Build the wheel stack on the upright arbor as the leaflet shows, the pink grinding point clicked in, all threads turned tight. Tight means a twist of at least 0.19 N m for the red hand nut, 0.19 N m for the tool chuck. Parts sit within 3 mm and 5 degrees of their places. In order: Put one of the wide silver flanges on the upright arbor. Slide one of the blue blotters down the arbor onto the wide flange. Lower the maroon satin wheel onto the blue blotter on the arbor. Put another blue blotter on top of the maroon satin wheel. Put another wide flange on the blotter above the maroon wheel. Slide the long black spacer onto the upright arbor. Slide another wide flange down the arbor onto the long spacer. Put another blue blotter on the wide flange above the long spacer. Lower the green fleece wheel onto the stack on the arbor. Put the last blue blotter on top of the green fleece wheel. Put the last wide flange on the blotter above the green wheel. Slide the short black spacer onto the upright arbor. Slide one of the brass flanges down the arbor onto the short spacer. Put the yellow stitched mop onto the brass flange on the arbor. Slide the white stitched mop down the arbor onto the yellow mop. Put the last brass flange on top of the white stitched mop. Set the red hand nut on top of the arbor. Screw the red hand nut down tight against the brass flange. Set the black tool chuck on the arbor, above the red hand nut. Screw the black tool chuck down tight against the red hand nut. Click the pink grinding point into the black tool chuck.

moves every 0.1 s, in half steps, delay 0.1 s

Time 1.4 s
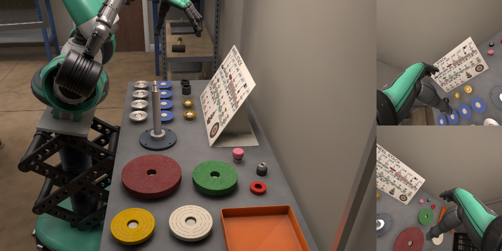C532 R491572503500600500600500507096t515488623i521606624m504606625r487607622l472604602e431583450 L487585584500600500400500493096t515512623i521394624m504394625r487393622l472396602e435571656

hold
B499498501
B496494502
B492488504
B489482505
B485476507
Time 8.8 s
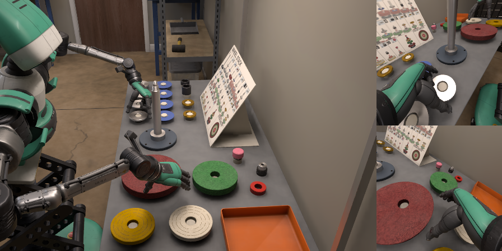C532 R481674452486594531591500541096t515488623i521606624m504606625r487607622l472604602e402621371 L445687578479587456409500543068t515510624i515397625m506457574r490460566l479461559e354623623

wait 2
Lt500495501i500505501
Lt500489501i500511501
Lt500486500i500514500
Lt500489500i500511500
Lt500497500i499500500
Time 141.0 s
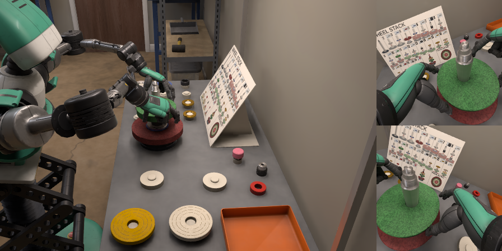C532 R472659521496594534599500511096t519493625i523606624m506606625r490540566l479539560e445592418 L468658556504594465401500489096t515512623i524403627m507393625r490460566l479461559e373621621

Rt497497499 Li499503501
hold
hold
Li500501500
Li501499500
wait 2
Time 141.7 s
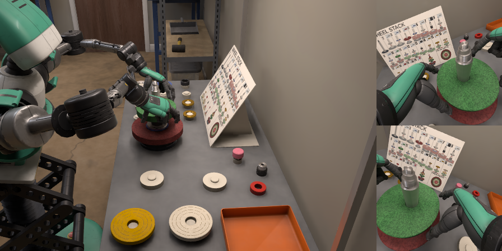C532 R472659521496594534599500511096t515488623i523605625m506606625r490540566l479539560e445592418 L468658556504594465401500489096t515512623i523404627m507393625r490460566l479461559e373621621

Li500499499
hold
Li500498499
Li501497499
Li501495499
Li500494499
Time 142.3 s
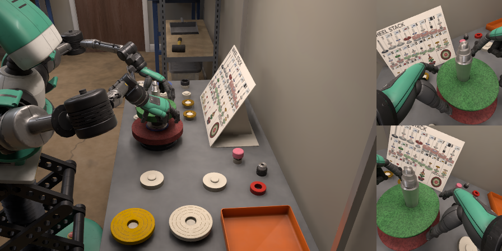C532 R472659521496594534599500511096t515488623i523605625m506606625r490540566l479539560e445592418 L468658555504594466401500489096t515512623i523401625m507393625r490460566l479461559e373621621

Li500495499
hold
hold
R499484489 L498484510
R500468473 L498470526
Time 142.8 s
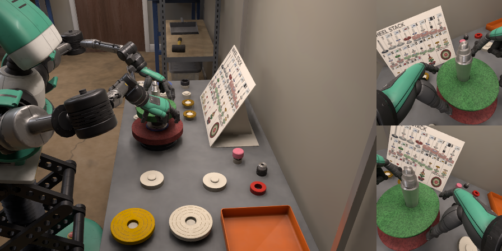C532 R472658521496594534599500511096t515488623i523605625m506606625r490540566l479539560e444592417 L468658556503594465401500490096t515513623i524396625m507393625r490460566l479461559e373621621

R496466448499494498500e470492441 L497466555500496500500
R492478423497486499500e457504416 L495476581498492501500
R490492406496478497500e446524399 L494492598496488500500
R489504400495472498500e437542391 L495506604496486500500
R487516396495470498500e426552396 L494518607496484500500
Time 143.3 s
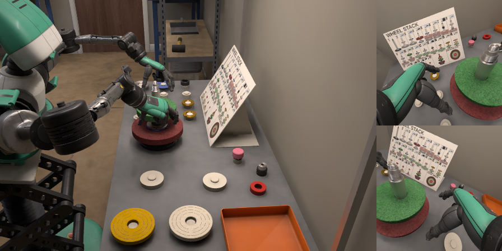C532 R471653506495594532598499519096t515488623i523605625m506606625r490540566l479539560e436593401 L467652571505593464401500484096t515513623i524396625m507393625r490460566l479461559e364620623

R486522395495472498500 L493522605496484500500
R486524395495472498500 L495524604496486500500
R487524396492472497500 L497522603496486500500
R487526396492472497500 L495524604496486500500
R486526395495472498500 L496524606497486499500
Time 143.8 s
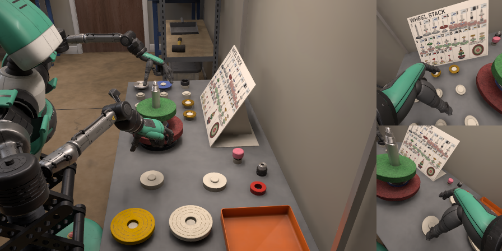C532 R468658478490596526590497544096t515488623i523605625m506606625r490540566l479539560e414611377 L466658599510592461404499471096t515513623i524396625m507393625r490460566l479461559e353620623

R486524395495472498500 L496524606497486499500
R486524395495472498500 L495522604496486500500
R487524396493472499500e426552491 L495524604496486500500
R487524396493472499500e433548496 L495524604495486498500
R489522395494470496500e445540501 L495524604497486499500
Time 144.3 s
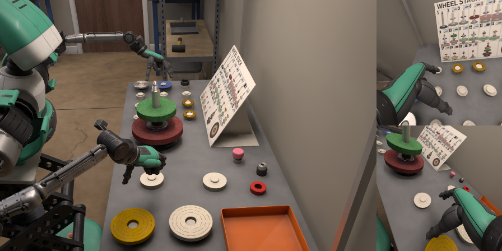C532 R464664451487597519577498564096t515488623i523605625m506606625r490540566l479539560e390628369 L465664626515590459408497460096t515513623i524396625m507393625r490460566l479461559e352620623

R487524396492468497500e456528502 L495524604497484499500
R487522405493472499500e471520504 L497524603496484500500
R489522418495478498500e475514504 L497524603496484500500
R494526445e484510504 L497524598496486500500
R495528473e490506503 L496524589497486499500e550508497
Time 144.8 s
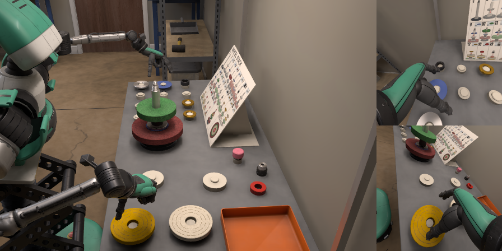C532 R461671424487598511558498581096t515488623i523605625m506606625r490540566l479539560e377637370 L465671656522588457415495447096t515513623i524396625m507393625r490460566l479461559e361623623

R498520492e496506502 L501528555
R499506498498500501500 L506526521
R499500498 L504520503
L502504499
hold
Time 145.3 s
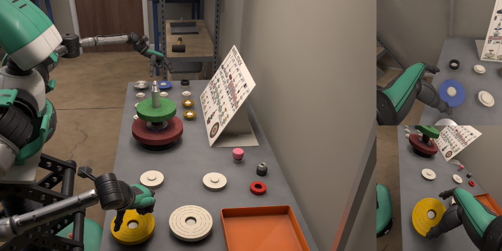C532 R460674422486598510558500582096t515488623i523605625m506606625r490540566l479539560e377638371 L465677666524587458418495443096t515513623i524396625m506393625r490460566l479461559e367625622

hold
hold
Li499498499m499507501
Li496498499m498533495
Li493497499m499556473
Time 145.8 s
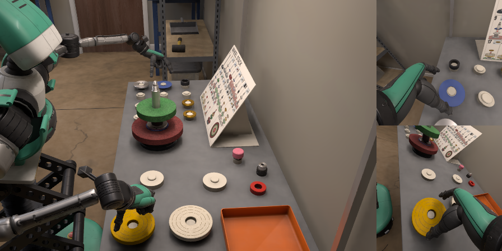C532 R460674422486598510558500582096t515488623i523605625m506606625r490540566l479539560e377638371 L465677666524587458418495443096t515513623i522398625m505405625r490460566l479461559e367625622

Li493497498m500551456
Lm503528460
Lm502508478
hold
Lm500500495
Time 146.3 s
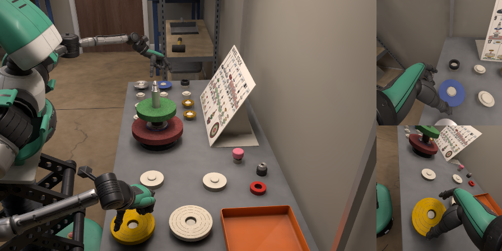C532 R460674422486598510558500582096t515488623i523605625m506606625r490540566l479539560e377638371 L465677666524587458418495443072t515512623i515395623m506457578r490460566l479461559e367625622

hold
hold
hold
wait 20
L503516487
L505534475
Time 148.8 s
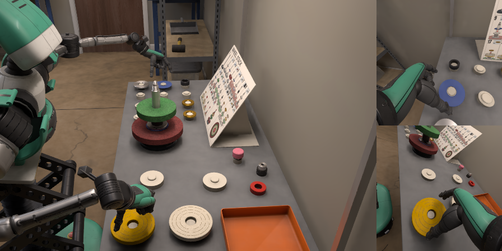C532 R460674422486598510558500582096t515488623i523605625m506606625r490540566l479539560e377638371 L465678665524587458418495443072t515513623i515395623m506456575r490460566l479461559e366625622

L509544469
L510544470
L510542475
L509536482
L506520490
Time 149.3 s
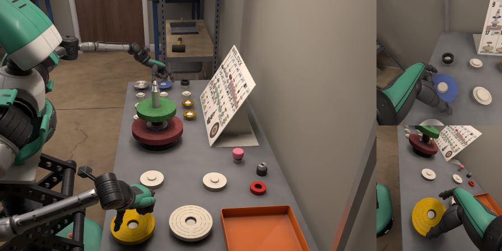C532 R460674422486598510558500582096t515488623i523605625m506606625r490540566l479539560e377638371 L467688659524587458418495443072t515513623i515395623m506456575r490460566l479461559e365627622

hold
hold
Lt500497501i500509502
L500500500t500492501i500515502
Lt500489501i500517501
Lt500488500i500513500
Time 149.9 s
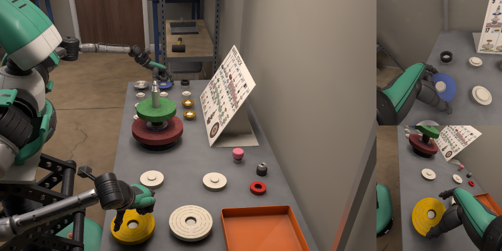C532 R460674422486598510558500582096t515488623i523605625m506606625r490540566l479539560e377638371 L468690658524587458418495443064t515509624i515403625m506456575r490460566l479461559e366628622

Lt500495502i500504501
Lt500485503i501514501m500500497r500499498l500500498
Lt501472502i502526500r500500497
Lt501467501i502529498m500500497r500500497l501500497
Lt501468500i502529498m500500497r500500497
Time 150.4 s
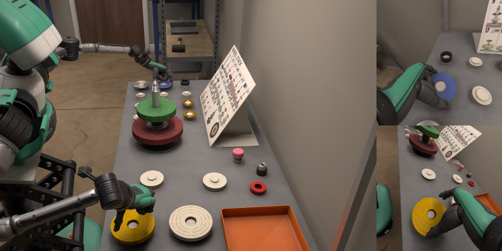C532 R460674422486598510558500582096t515488623i523605625m506606625r490540566l479539560e377638371 L468690658524587458418495443055t515504625i515411625m506456572r490460564l478461558e366628622

Lm500500497r500500497l501499498
Lm500500497r500500497l500500498
Lm500500497r500500497l500500498
hold
Lm501500497r500499497l500499498
hold
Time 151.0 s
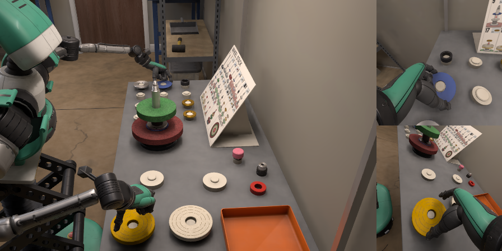C532 R460674422486598510558500582096t515488623i523605625m506606625r490540566l479539560e377638371 L468690658524587458418495443054t515503625i516412625m506456567r490460559l479460554e366628622

Lm500500497l500499498
Lm500499498r499499499
L500496500
L500484500
L500468500m500500499r500499499l500499499
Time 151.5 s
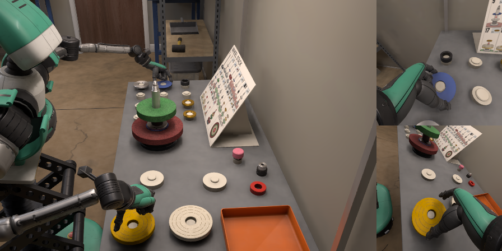C532 R460674422486598510558500582096t515488623i523605625m506606625r490540566l479539560e377638371 L468689658524587458418495443054t515503625i516412625m507455563r490458557l478459552e366628622

L500444500500502500500
L499426498500504500500
L500410491500506500500
L501408479500508500500
L502414456500514500500
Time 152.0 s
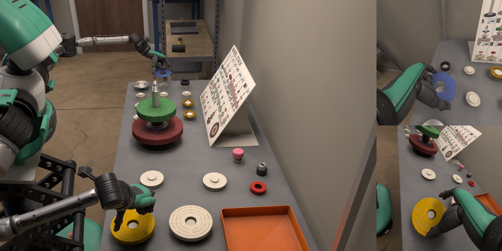C532 R460674422486598510558500582096t515488623i523605625m506606625r490540566l479539560e377638371 L468672656523587457416495446054t515503625i516412625m507455562r490458556l478458551e363624623

L500426435500520500500
L501440414498526501500
L503450404498528501500
L503460397498528501500e489486501
L502462395500526500500t502469500r500499500
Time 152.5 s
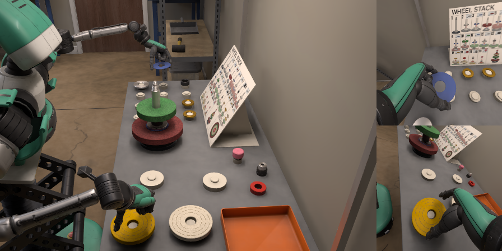C532 R460674422486598510558500582096t515488623i523605625m506606625r490540566l479539560e377638371 L468656636514588454407495463054t515503625i516412625m507455562r490458556l478458551e359621623

L502464395499526498500
L502468395498526501500
L502466395498526501500
L502464395498526501500
L502464395498526501500
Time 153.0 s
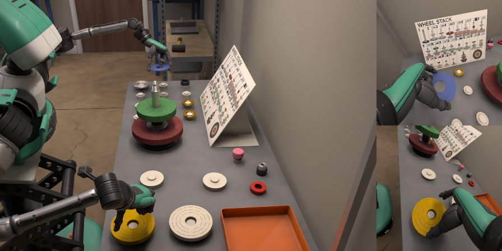C532 R460674422486598510558500582096t515488623i523605625m506606625r490540566l479539560e377637371 L468647609503588452401495485054t515503625i516412625m507455562r490457556l478458551e359619623

L502464395500524500500
L503466397499524498500
L502466395497526499500e538490496
L502466395498526501500
L502464395500524500500
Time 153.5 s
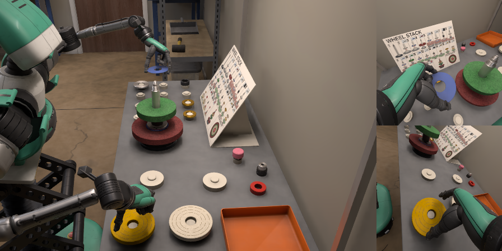C532 R460674422486598510558500582096t515488623i523605625m506606625r490540566l479539560e377638371 L468637579491587452401495510054t515503625i516412625m507455562r490457556l478458551e369617622

L502464395500524500500
L502464395500526500500
L502466395498528501500
L503466397498528501500e566484475
L502472402500524500500e559482474
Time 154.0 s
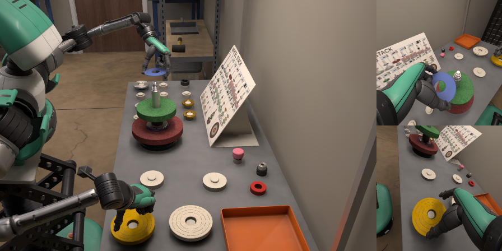C532 R460674422486598510558500582096t515488623i523605625m506606625r490540566l479539560e377638371 L468629554480587455405495531054t515503625i516412625m507455562r490457556l478458551e381615619

L501478414499520498500e552482474
L501496441499512498500
L501512470t503469500
L500524491
L499522498
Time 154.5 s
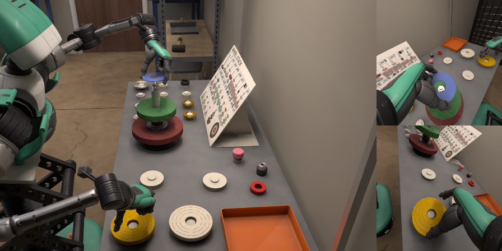C532 R460674422486598510558500582096t515488623i523605625m506606625r490540566l479539560e377637371 L469628538476587458410495543054t516503625i516412625m507455562r490457556l478458551e392613614

L500514500
hold
hold
hold
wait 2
L501514502501500502500t500470500
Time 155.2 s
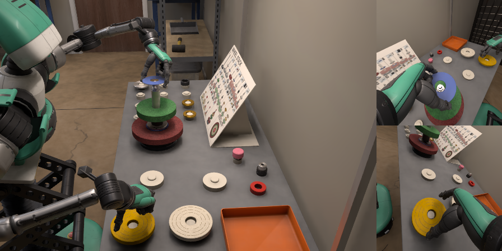C532 R460674422486598510558500582096t515488623i523605625m506606625r490540566l479539560e377637371 L469630538476587458410496542054t516503625i516412625m507455562r490457556l478458551e392614614

L503530501504500503500
L503540501
L502536499
L500526500
L498516501
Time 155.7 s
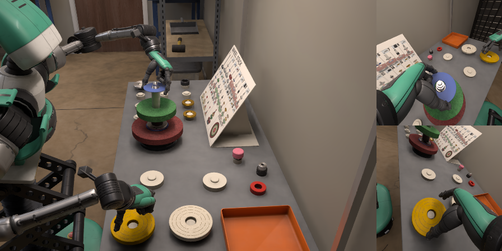C532 R460674422486598510558500582096t515488623i523605625m506606625r490540566l479539560e377637371 L469638538475588459410494542054t516503624i516413625m507455562r490457556l478458551e392616614

L496510502
L496508502
L499504503
L504504503
L506506499
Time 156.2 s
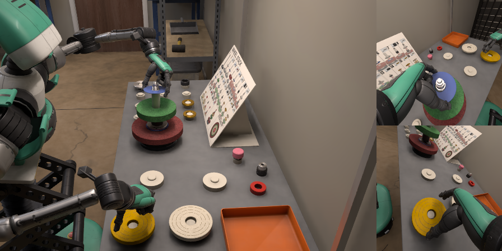C532 R460674422486598510558500582096t515488623i523605625m506606625r490540566l479539560e377637371 L469639539475588459410494542054t516503624i516412625m507455562r490457556l478458551e391617615

L504504495
L499502494
L495502494
L494502501
L494500505
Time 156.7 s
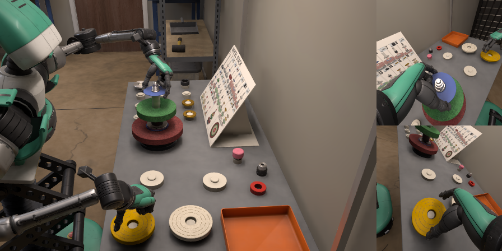C532 R460675422486598510558500582096t515488623i523605625m506606625r490540566l479539560e377637371 L469640538475588459410494542055t515504624i516414625m507455562r490457556l478458551e391617614

L497500504
L501502502t502468500i501526498
L501506502t502469501
L501508502
hold
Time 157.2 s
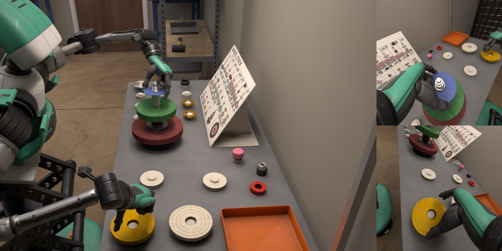C532 R460674422486598510558500582096t515488623i523605625m506606625r490540566l479539560e377637371 L469641538475588459410494542054t516504624i516413625m507455562r490457556l478458551e391618615

hold
hold
L498514501
L500528500t499469500
L500538500e495506503
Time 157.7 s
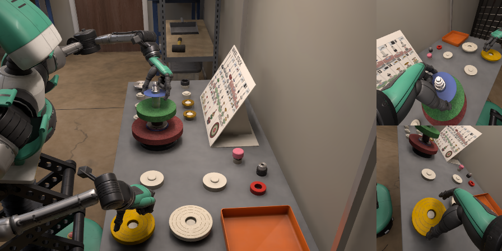C532 R460674422486598510558500582096t515488623i523605625m506606625r490540566l479539560e377637371 L469644538475588459410494542054t517504624i516413625m507455562r490457556l478458551e391619615

L500536500
L498530501
L498526501t500477501i501519499
L501516502t500492501i500507500
Lt500501500i500499500
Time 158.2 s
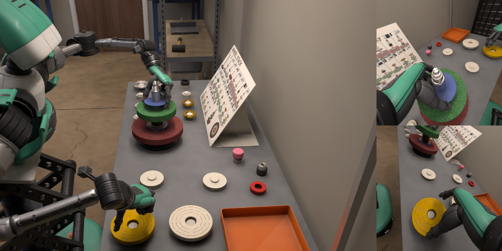C532 R460674422486598510558500582096t515488623i523605625m506606625r490540566l479539560e377637371 L469651538475588459410494542055t515504624i516413625m507455562r490457556l478458551e390621615

hold
L498502501t500501500i499498500
Lt500501500i499498500
Lt500504500i499493501m500500502r500501501l500501501
L500502500t499506499i499483499m500501506r500500503
Lt499504499i499482497m500501508r500501504l501502505
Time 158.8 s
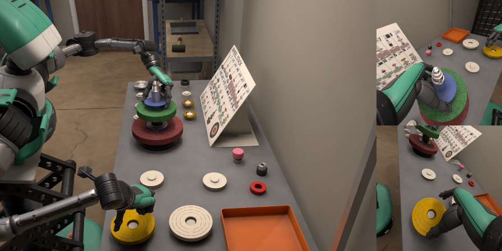C532 R460674422486598510558500582096t515488623i523605625m506606625r490540566l479539560e377637371 L469651538475588459410495542063t516510624i516407626m507455564r490458557l478459551e389621615

Li499486495m500501507r500501503l501501504
Lm500500506r500502506l501501506
L501496502
L502484513r500501505l500501504
L505472527i499497499r500500502
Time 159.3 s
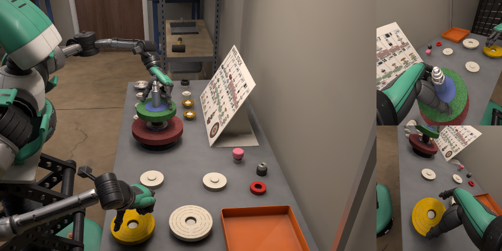C532 R460674422486598510558500582096t515488623i523605625m506606625r490540566l479539560e377637371 L469652538475588459410494542072t515512623i515393623m507457573r490460564l479461558e390621615

L499470555500496500500i500501500
L492478581500494500500t500497501i500504502
L482494597499490498500
L476508602499488498500
L472516602499486498500
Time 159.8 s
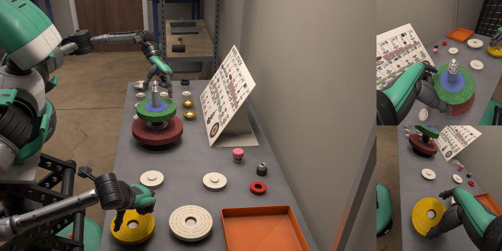C532 R460674422486598510558500582096t515488623i523605625m506606625r490540566l479539560e377637371 L468647557478588457407495537068t515510624i515396624m507456574r490460566l478461560e377621620

L472522602500486500500
L471522600500488500500
L471522600500488500500
L471524600500488500500
L472524600499488498500
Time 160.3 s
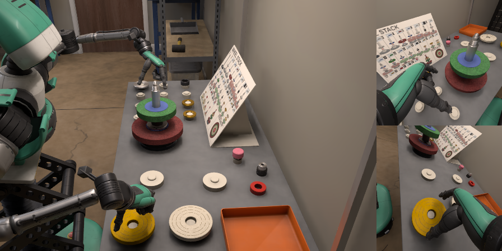C532 R460674422486598510558500582096t515488623i523605625m506606625r490540566l479539560e377637371 L461652581484588455404496527068t515509624i515396624m507456574r490460566l478461560e363621623

L472522600499488498500
L471522600502488499500
L471524600500488500500
L471524600500488500500
L471524600500488500500
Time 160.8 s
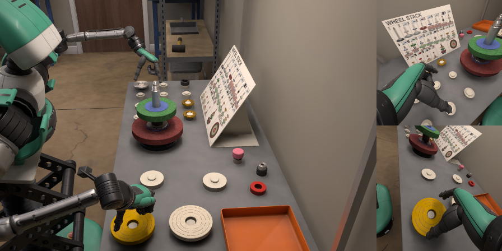C532 R460674422486598510558500582096t515488623i523605625m506606625r490540566l479539560e377637371 L454658607490588453401497516068t515509624i515396624m507456574r490460566l478461560e352620623

L471522600501488497500
L472522600499488498500
L472524600500488500500
L472524600500488500500
L472524600501488497500
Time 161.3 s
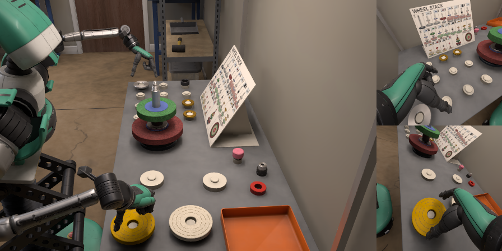C532 R460674422486598510558500582096t515488623i523605625m506606625r490540566l479539560e377637371 L446665636497587452400499504068t515509624i515396624m507456574r490460566l478461560e350620623

L472524600501486497500
L471524596500486500500
L474522585500488500500e539508502
L480520571500492500500
L491520539502496499500
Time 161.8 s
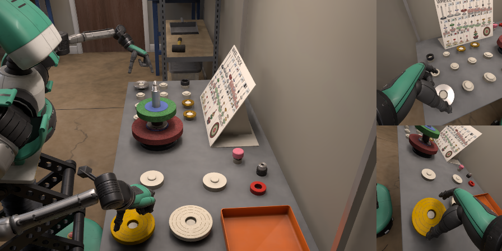C532 R460674422486598510558500582096t515488623i523605625m506606625r490540566l479539560e377637371 L440671658503587451400500493068t515509624i515396624m507456574r490460566l478461560e357623623

L496526505
L498516492
hold
hold
hold
